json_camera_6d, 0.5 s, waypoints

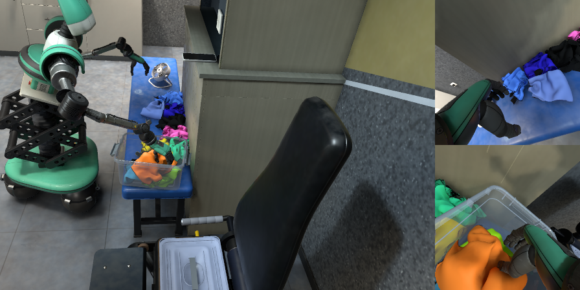R -277 81 1853, -11 80 59, 99 10 4, 40, tips 15 21 125, 22 75 128, 3 77 128, -14 79 125, -28 91 109. L -501 -458 2344, -11 80 59, -96 8 -28, 72, tips 15 -3 125, 21 -90 125, 4 -90 125, -12 -91 122, -28 -92 108. Base. Camera 1300, 11 -80 -59
{"right": {"position": [-0.277, 0.081, 1.853], "rotation": [0.028, -0.594, 0.804, 0.994, 0.104, 0.042], "gripper": 0.040, "thumb": [0.015, 0.021, 0.125], "index": [0.022, 0.075, 0.128], "middle": [0.003, 0.077, 0.128], "ring": [-0.014, 0.079, 0.125], "little": [-0.028, 0.091, 0.109]}, "left": {"position": [-0.501, -0.458, 2.344], "rotation": [0.269, 0.595, -0.757, -0.957, 0.077, -0.280], "gripper": 0.072, "thumb": [0.015, -0.003, 0.125], "index": [0.021, -0.090, 0.125], "middle": [0.004, -0.090, 0.125], "ring": [-0.012, -0.091, 0.122], "little": [-0.028, -0.092, 0.108]}, "base": [0.000, 0.000, 0.000]}

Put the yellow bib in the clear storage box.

{"right": {"position": [-0.264, -0.040, 1.778], "rotation": [0.055, -0.589, 0.806, 0.992, 0.125, 0.024], "gripper": 0.072, "thumb": [0.015, 0.004, 0.124], "index": [0.021, 0.090, 0.125], "middle": [0.004, 0.090, 0.126], "ring": [-0.013, 0.091, 0.122], "little": [-0.027, 0.092, 0.109]}, "left": {"position": [-0.427, -0.321, 2.338], "rotation": [0.260, 0.595, -0.761, -0.960, 0.077, -0.269], "gripper": 0.072, "thumb": [0.015, -0.003, 0.125], "index": [0.021, -0.091, 0.126], "middle": [0.004, -0.090, 0.125], "ring": [-0.012, -0.090, 0.122], "little": [-0.027, -0.093, 0.108]}, "base": [0.000, 0.000, 0.000]}
